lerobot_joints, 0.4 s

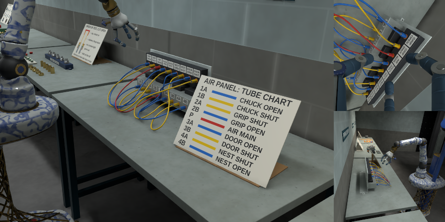R joints -17 13 -16 91 3 45 1, 622 27 339, 52 0 -85, 85 0 52, 64, tips 0 -39 146, 35 20 147, -35 20 147. Torso joints 563. Base. Camera -236 -1452 609, 56 75 -36, 81 -59 2
{"j1.pos": -17.0, "j2.pos": 13.1, "j3.pos": -16.0, "j4.pos": 90.9, "j5.pos": 3.1, "j6.pos": 45.2, "j7.pos": 1.1, "grip.pos": 45, "thumb_x.pos": 0.0, "thumb_y.pos": -39.1, "thumb_z.pos": 146.1, "index_x.pos": 35.4, "index_y.pos": 20.2, "index_z.pos": 146.5, "middle_x.pos": -35.3, "middle_y.pos": 20.4, "middle_z.pos": 146.7, "t1.pos": 563.2, "forward.pos": 0.0, "left.pos": 0.0, "turn_left.pos": 0.0}

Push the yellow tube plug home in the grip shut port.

{"j1.pos": -18.0, "j2.pos": 9.5, "j3.pos": -16.1, "j4.pos": 92.9, "j5.pos": 1.4, "j6.pos": 47.0, "j7.pos": 2.5, "grip.pos": 72, "thumb_x.pos": 0.0, "thumb_y.pos": -59.4, "thumb_z.pos": 147.1, "index_x.pos": 51.9, "index_y.pos": 29.4, "index_z.pos": 146.6, "middle_x.pos": -51.8, "middle_y.pos": 29.9, "middle_z.pos": 146.7, "t1.pos": 563.1, "forward.pos": 0.0, "left.pos": 0.0, "turn_left.pos": 0.0}
